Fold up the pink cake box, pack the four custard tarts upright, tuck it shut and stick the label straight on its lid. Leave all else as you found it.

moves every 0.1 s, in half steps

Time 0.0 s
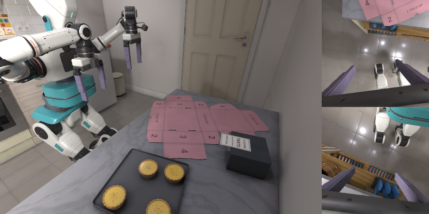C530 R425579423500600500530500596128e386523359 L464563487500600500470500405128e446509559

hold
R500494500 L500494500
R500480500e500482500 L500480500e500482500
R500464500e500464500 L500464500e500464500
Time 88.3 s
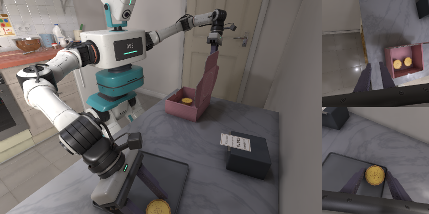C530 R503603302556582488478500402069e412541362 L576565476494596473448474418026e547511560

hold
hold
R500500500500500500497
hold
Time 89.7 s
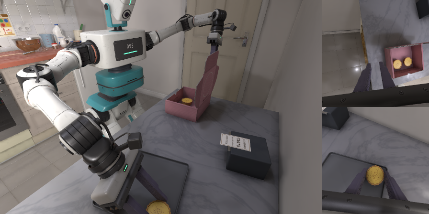C530 R503603302556582488478500402055e412541362 L576565476494596473448474418026e547511560

R495470503
R496452512
R498444526
R511450552
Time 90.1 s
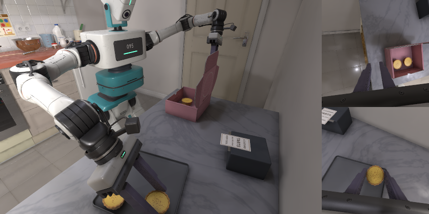C530 R503594304556582487478500402055e408537362 L576565476494596474448474418026e547511560

R523464578500502502500
R532472600e473476502
R537474610500502500500e484474502
R536476616502504498500
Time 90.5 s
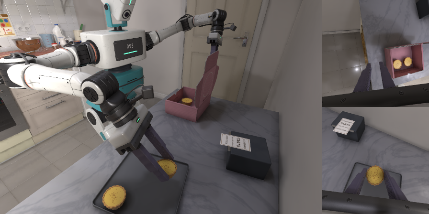C530 R509587325556582486476499403055e402532362 L576565476493596474448474418026e547511560

R536480618
R536484618502502500500
R535486620
R533490620500502500500
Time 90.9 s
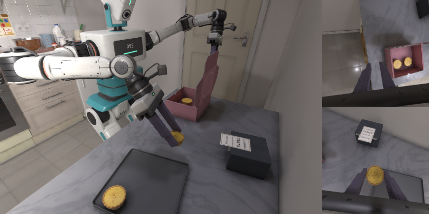C530 R517583351555582485474500403055e404529363 L576565476494596474448474418026e547511560

R531492620e542480502
R531492622502502500500e552474505
R529494621
R529494619
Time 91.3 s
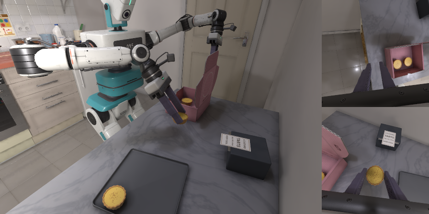C530 R524581378555582484473499404055e415524364 L576565476494596474448474418026e547511560

R531494620
R531494620502502500500e587476527
R534496618e592474535
R542496615e598478546
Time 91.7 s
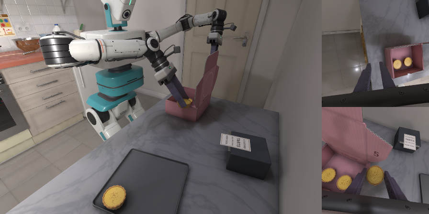C530 R531580404555582484472500404055e434519369 L576564476494596474448474418026e547511560

R555498611500502498500
R568500603
R576504594
R573504581500500500500
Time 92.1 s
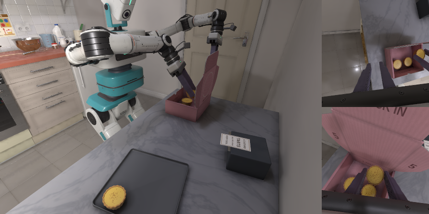C530 R545580427555582483471500404055e457518384 L576565476494596474448474418026e547511560

R565504568
R546502547500502498500e543500551
R529500526e522496529
R513498510
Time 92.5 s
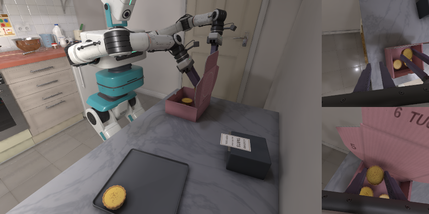C530 R556581438554582482469500405055e468518395 L576564476494596474448474418026e547511560

hold
R500502500
hold
R500502500
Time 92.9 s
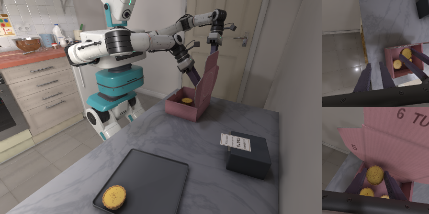C530 R556581439555582482469500405055e468518396 L576565476494596474448474418026e547511560

R500510500
R500522500
R500544500
R500562500
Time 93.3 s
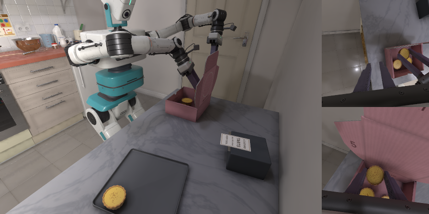C530 R556586439555582482470500405055e469521395 L576565476494596473448474418026e547511560

R500568500
R500562500
R498546500
R498530502
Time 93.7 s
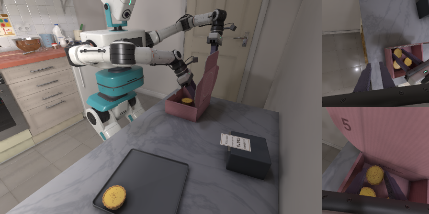C530 R556599439555582482470500405055e470528395 L576565476494596474448474418026e547511560

R498522500
R500514500
R502506500
R500502500
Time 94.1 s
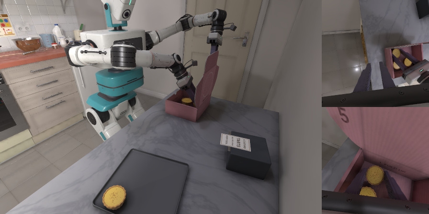C530 R556603439555582482470500405055e471530396 L576565476494596473448474418026e547511560

hold
hold
R500500500500500500509
hold
hold
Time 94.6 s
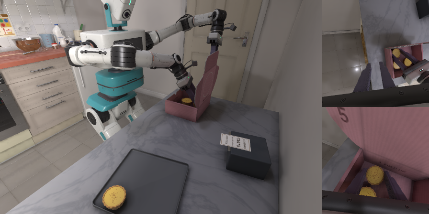C530 R556603439555582482470500405064e470530396 L576565476494596473448474418026e547511560

hold
R500498500
R500488500
R500472500
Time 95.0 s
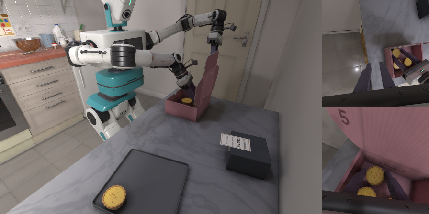C530 R556601439555582483470500405064e470530395 L576565476494596474448474418026e547511560

R500446500
R500426498e492458499
R499422496e488452498
R492428489
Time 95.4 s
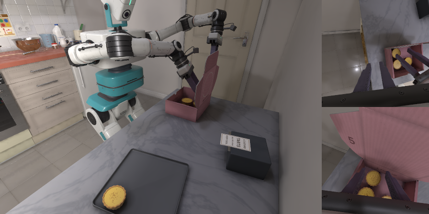C530 R555586438555582482470500405064e468522395 L576565476494596474448474418026e547511560

R473450474
R452474455
R434490436
R422496422500498500500
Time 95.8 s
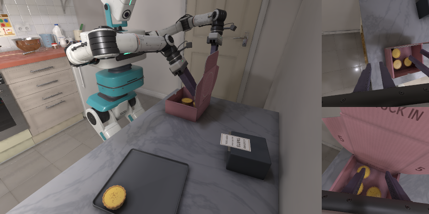C530 R544580427555581483470500405064e459518385 L576565476493596473448474418026e547511560

R417498417
R415498415500498502500e398500435
R420502412e389502442
R424506406e384514449
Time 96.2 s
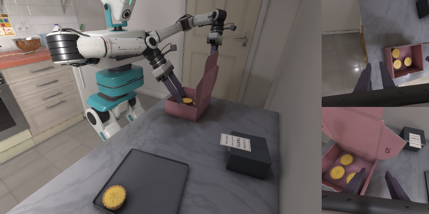C530 R526580408556581484471500404064e436518370 L576565476493596473448474418026e547511560

R431508403500498502500e383522459
R435510400e385524471
R440514397500498502500e385526482
R444514395
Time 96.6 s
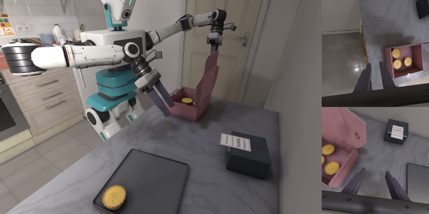C530 R512582385556582485473500404064e409524363 L576565476493596473448474418026e547511560

R444514395
R444514397500498500500
R444514397
R444514395500498502500
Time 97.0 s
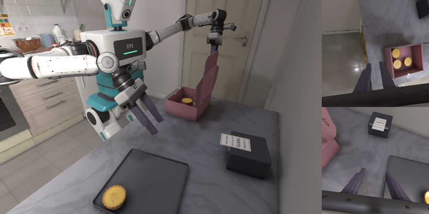C530 R499585362556582486474500403064e389531364 L576565476494596473448474418026e547511560

R444514395500498502500
R444512395
R444514395498498500500
R444514395498496500500
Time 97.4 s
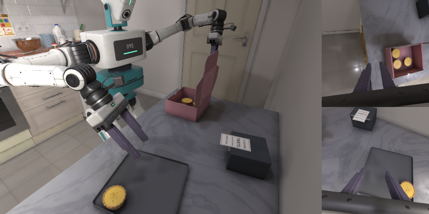C530 R487588339556582487476500403064e377534368 L576565476494596473448474418026e547511560

R444514397
R446512399
R450512410500498502500
R458510423e508494497 Le500500500
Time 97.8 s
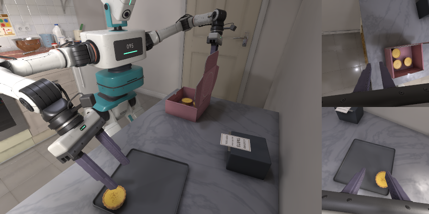C530 R475591318556582488478501403064e375536369 L576565476494596473448474418026e547511560

R473506446
R484502467498500500500
R492504487
hold
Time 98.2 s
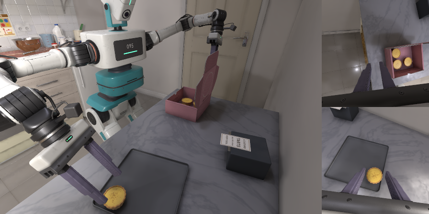C530 R472592312556582488478500402064e377535368 L576564476494596473448474418026e547511560

hold
hold
R504510499500500500505
R508524497
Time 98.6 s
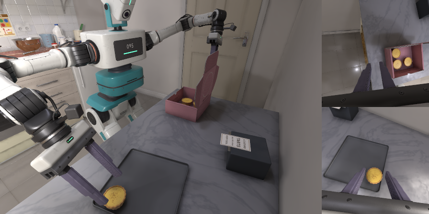C530 R473593311556582488478500402064e377535368 L576565476494596473448474418026e547511560

R508538497
R508544499
R506538499
R502528500
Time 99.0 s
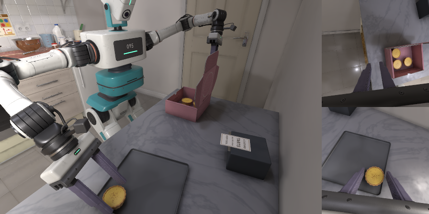C530 R474602311556582488478500402069e379536367 L576565476494596474448474418026e547511560

R498516500
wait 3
R500500500500500500497
R500500500500500500496
hold
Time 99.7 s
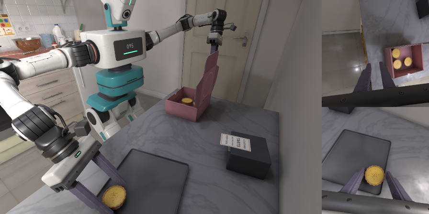C530 R474603311556582488478500402068e379537367 L576565476494596473448474418026e547511560

hold
R500500500500500500497
hold
R500500500500500500497
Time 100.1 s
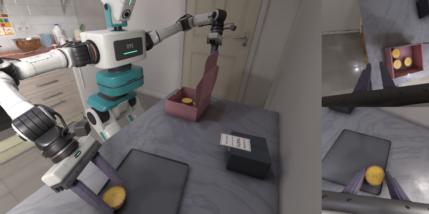C530 R474603311556582488478500402060e379537367 L576565476494596473448474418026e547511560

hold
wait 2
R500500500500500500497
R500500500500500500496
hold
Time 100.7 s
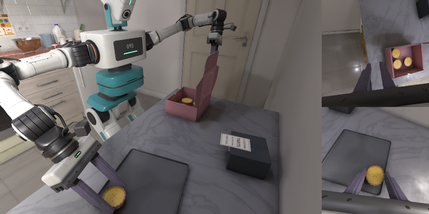C530 R474603311556582488478500402056e379537367 L576565476494596473448474418026e547511560

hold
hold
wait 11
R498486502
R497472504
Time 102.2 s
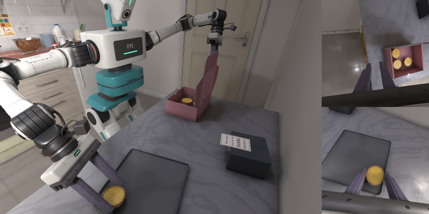C530 R474601311556582488478500402056e379537367 L576565476494596474448474418026e547511560

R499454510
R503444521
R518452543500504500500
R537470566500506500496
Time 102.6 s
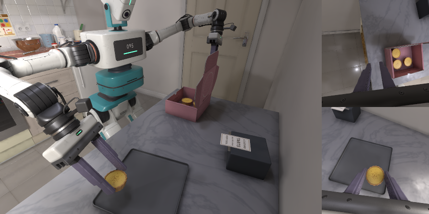C530 R476591318556582486476500403056e376535368 L576564476494596474448474418026e547511560

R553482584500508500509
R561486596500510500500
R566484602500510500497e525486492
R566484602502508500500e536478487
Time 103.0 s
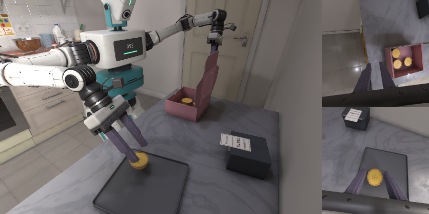C530 R490587340554582482469499405056e378534367 L576565476494596474448474418026e547511560

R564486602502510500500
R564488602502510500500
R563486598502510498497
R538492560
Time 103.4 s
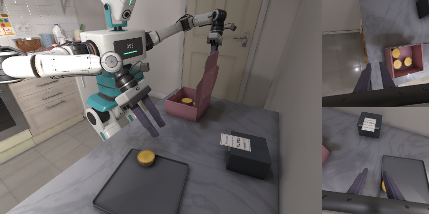C530 R504584361553582479463500407049e392529364 L576565476494596474448474418026e547511560

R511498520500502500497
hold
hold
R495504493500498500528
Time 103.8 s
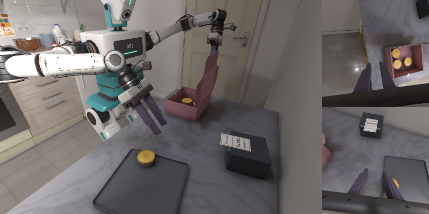C530 R504584361553582478462499407046e394529364 L576565476494596473448474418026e547511560

R484508484500494500500
R470516467500490500500
R460522456500486500500
R456526451502484500500
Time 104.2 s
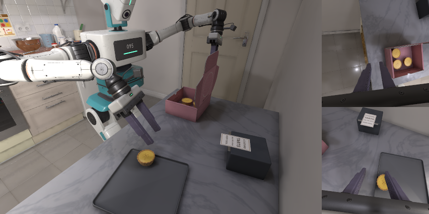C530 R497588354555582483471500404072e386532365 L576565476494596473448474418026e547511560

R458524454502484500500
R469518465500488500500
R481510479
R492504489500498500500
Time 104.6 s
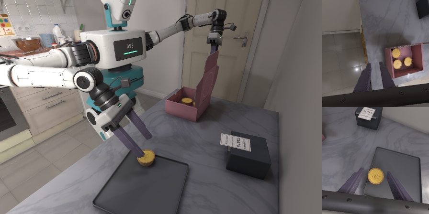C530 R491592347556582487478500403074e379534367 L576565476494596473448474418026e547511560

hold
hold
hold
R504512499500500500495
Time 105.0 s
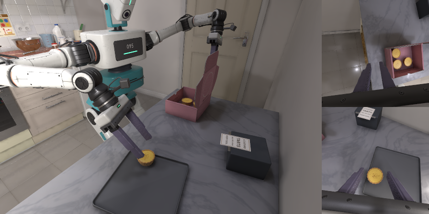C530 R491592347556582487478500402074e379534367 L576565476494596473448474418026e547511560

R507524497
R507536495
R507542495
R505540497
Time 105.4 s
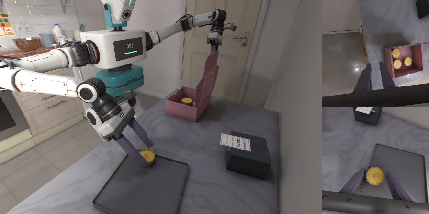C530 R492600346556582488478500402069e381535367 L576565476494596474448474418026e547511560

R502530500
R500514500
hold
hold
R500500500500500500497
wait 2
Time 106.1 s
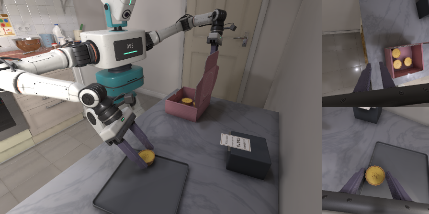C530 R492603346556582487478500402069e381536366 L576565476494596473448474418026e547511560

R500500500500500500496
hold
R500500500500500500497
hold
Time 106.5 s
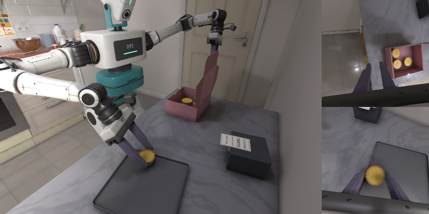C530 R492603346556582487478500402062e381536366 L576565476494596473448474418026e547511560

R500500500500500500497
hold
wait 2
R500500500500500500497
R500500500500500500496
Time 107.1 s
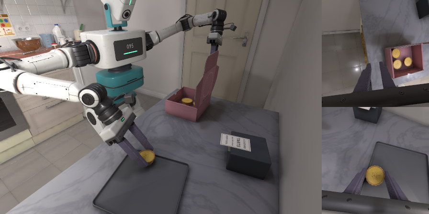C530 R492603346556582487478500402057e381536366 L576565476494596473448474418026e547511560

hold
hold
hold
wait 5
R498488500
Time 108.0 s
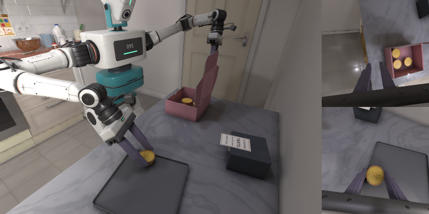C530 R492603346556582488478500402056e381536366 L576565476494596473448474418026e547511560

R495472503
R498452512
R505442523500502500500
R522450542500508500500e521482495
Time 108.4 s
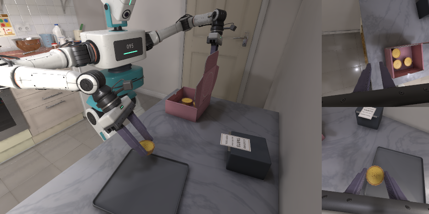C530 R493592349556582487476500403056e380535367 L576564476494596474448474418026e547511560

R543466565500510502500e544476486
R559474583500512502500e569476482
R567476594500514500500e587476482
R569476599500516498500e601472488
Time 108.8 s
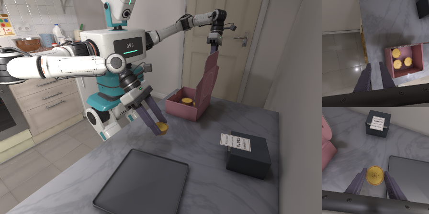C530 R506586368554582481467500406056e394530363 L576565476494596474448474418026e547510560

R569476599500516498500e615466498
R569476597500516500500e624464508
R571476597500516500500e631466519
R571482599502514498500e631470533
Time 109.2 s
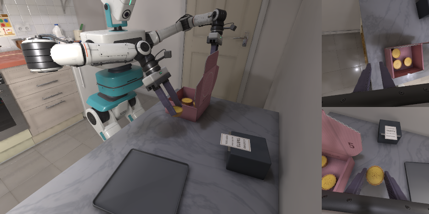C530 R522581390551582474456499410056e421522365 L576564476494596474448474418026e547511560

R571488599502512498500
R575494598500510498500
R573500597500510500500
R566502588500508500500e599492569
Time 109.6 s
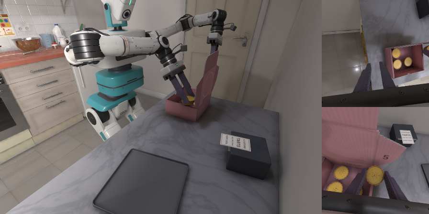C530 R538580411548582470448500415056e449518377 L576565476494596474448474418026e547511560

R556504575500504498500e578496564
R541502552500502498500e550498546
R524500532
R510500516
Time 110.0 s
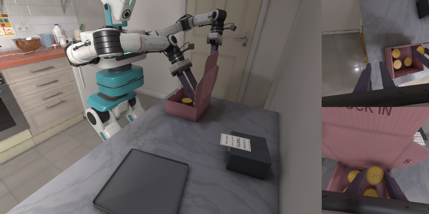C530 R545581421548582469446500416056e461518388 L576565476494596474448474418026e547511560

hold
hold
R500500500500500500500
hold
R500502500
